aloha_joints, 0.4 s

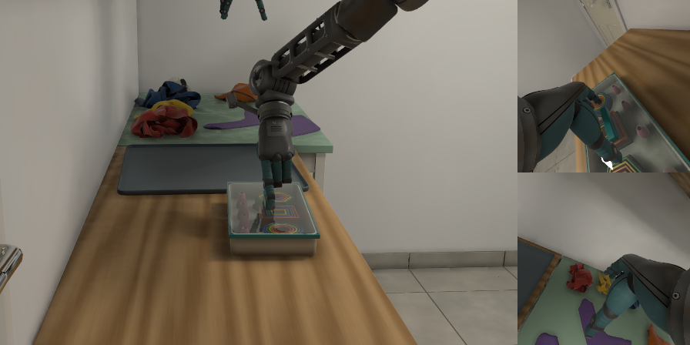R joints 47 86 -62 137 -135 61 -118, 432 -299 349, 1 1 -100, 100 0 1, 96, tips 15 -12 123, 21 106 124, 4 106 125, -13 107 122. L joints -16 66 -36 112 22 -90 149, 235 469 66, -3 0 -100, 22 -98 0, 70, tips 16 11 123, 16 -104 124, 7 -43 67, -10 -41 60. Torso joints 546. Base. Camera 71 1656 447, 15 -95 -27, -99 -16 2
[-0.276, 1.150, -0.622, 1.948, 0.377, -1.571, 2.604, 0.73, 0.016, 0.011, 0.123, 0.016, -0.104, 0.124, 0.007, -0.043, 0.067, -0.010, -0.041, 0.060, 0.825, 1.497, -1.076, 2.398, -2.358, 1.069, -2.053, 1.00, 0.015, -0.012, 0.123, 0.021, 0.106, 0.124, 0.004, 0.106, 0.125, -0.013, 0.107, 0.122, 0.546, 0.000, 0.000, 0.000]

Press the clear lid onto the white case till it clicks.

[-0.349, 1.294, -0.546, 2.183, 0.480, -1.675, 2.700, 0.75, 0.015, 0.013, 0.123, 0.015, -0.106, 0.123, 0.007, -0.043, 0.073, -0.010, -0.041, 0.066, 0.825, 1.498, -1.077, 2.398, -2.358, 1.068, -2.053, 1.00, 0.015, -0.012, 0.123, 0.021, 0.106, 0.124, 0.004, 0.106, 0.125, -0.013, 0.107, 0.122, 0.546, 0.000, 0.000, 0.000]
